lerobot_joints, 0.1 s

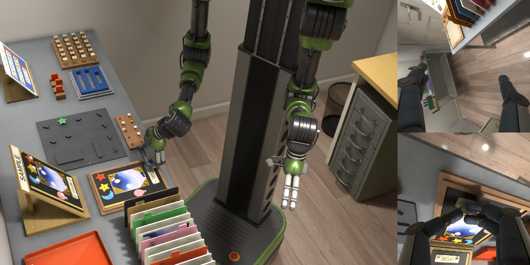R joints -26 -15 100 -43 -95 -53, 391 -178 22, 30 -4 -95, 8 100 -2, 1, tips 0 -10 129, 12 10 131, -12 7 130. L joints 26 -18 138 0 -110 -1, 404 374 240, 69 32 -65, -59 -28 -76, 126, tips 0 75 145, 12 -74 147, -12 -74 147. Torso joints 740. Base. Camera 1414 688 1434, -62 -40 -68, -60 80 8
{"right_j1.pos": -26.2, "right_j2.pos": -15.0, "right_j3.pos": 100.5, "right_j4.pos": -43.1, "right_j5.pos": -94.5, "right_j6.pos": -53.2, "right_grip.pos": 1, "right_thumb_x.pos": 0.0, "right_thumb_y.pos": -9.9, "right_thumb_z.pos": 129.3, "right_index_x.pos": 11.5, "right_index_y.pos": 10.4, "right_index_z.pos": 131.1, "right_middle_x.pos": -11.5, "right_middle_y.pos": 6.6, "right_middle_z.pos": 129.6, "left_j1.pos": 25.7, "left_j2.pos": -18.4, "left_j3.pos": 138.0, "left_j4.pos": 0.3, "left_j5.pos": -110.2, "left_j6.pos": -0.7, "left_grip.pos": 100, "left_thumb_x.pos": 0.0, "left_thumb_y.pos": 75.2, "left_thumb_z.pos": 145.4, "left_index_x.pos": 11.5, "left_index_y.pos": -74.1, "left_index_z.pos": 146.5, "left_middle_x.pos": -11.5, "left_middle_y.pos": -74.1, "left_middle_z.pos": 146.5, "t1.pos": 740.4, "forward.pos": 0.0, "left.pos": 0.0, "turn_left.pos": 0.0}

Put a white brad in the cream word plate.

{"right_j1.pos": -26.1, "right_j2.pos": -14.9, "right_j3.pos": 99.6, "right_j4.pos": -43.1, "right_j5.pos": -94.0, "right_j6.pos": -52.7, "right_grip.pos": 0, "right_thumb_x.pos": 0.0, "right_thumb_y.pos": -7.9, "right_thumb_z.pos": 128.3, "right_index_x.pos": 11.5, "right_index_y.pos": 7.4, "right_index_z.pos": 130.0, "right_middle_x.pos": -11.5, "right_middle_y.pos": 6.5, "right_middle_z.pos": 129.7, "left_j1.pos": 25.7, "left_j2.pos": -18.4, "left_j3.pos": 138.0, "left_j4.pos": 0.3, "left_j5.pos": -110.2, "left_j6.pos": -0.7, "left_grip.pos": 100, "left_thumb_x.pos": 0.0, "left_thumb_y.pos": 75.2, "left_thumb_z.pos": 145.4, "left_index_x.pos": 11.5, "left_index_y.pos": -74.1, "left_index_z.pos": 146.5, "left_middle_x.pos": -11.5, "left_middle_y.pos": -74.1, "left_middle_z.pos": 146.5, "t1.pos": 740.4, "forward.pos": 0.0, "left.pos": 0.1, "turn_left.pos": 0.0}
